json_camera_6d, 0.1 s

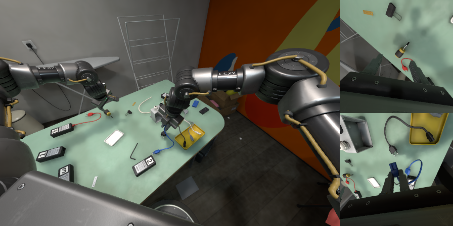R -24 70 575, -27 60 76, 75 63 -23, 14. L -404 -54 726, -24 32 92, -38 84 -39, 74. Base. Head 14 46. Camera 614, 0 -70 -72
{"right": {"position": [-0.024, 0.070, 0.575], "rotation": [0.608, -0.502, 0.615, 0.746, 0.627, -0.225], "gripper": 0.014}, "left": {"position": [-0.404, -0.054, 0.726], "rotation": [0.891, 0.446, 0.079, -0.384, 0.837, -0.391], "gripper": 0.074}, "base": [0.000, 0.000, 0.000], "head": [0.244, 0.801]}

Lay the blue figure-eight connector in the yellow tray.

{"right": {"position": [0.013, 0.095, 0.610], "rotation": [0.696, -0.470, 0.542, 0.703, 0.600, -0.381], "gripper": 0.007}, "left": {"position": [-0.404, -0.055, 0.727], "rotation": [0.891, 0.446, 0.079, -0.384, 0.837, -0.391], "gripper": 0.074}, "base": [0.000, 0.000, 0.000], "head": [0.242, 0.802]}
